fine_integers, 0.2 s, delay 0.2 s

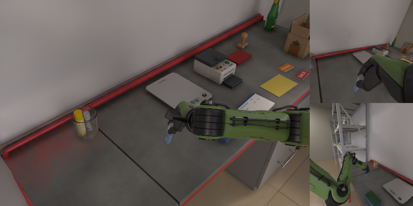R 441 -469 823, 40 -17 -90, -17 -98 11, 11, tips 15 35 124, 21 61 126, 4 59 125, -13 55 122. Camera 470 137 1435, 3 -76 -65, -100 -4 0
44104,-46891,82310,29254,-2125,6300,1065,1547,3454,12430,2123,6147,12550,392,5890,12511,-1262,5464,12205

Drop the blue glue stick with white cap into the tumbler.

46785,-47444,90320,28296,268,6702,0,1647,4654,12030,2109,5357,12344,464,5557,12430,-1261,5471,12203
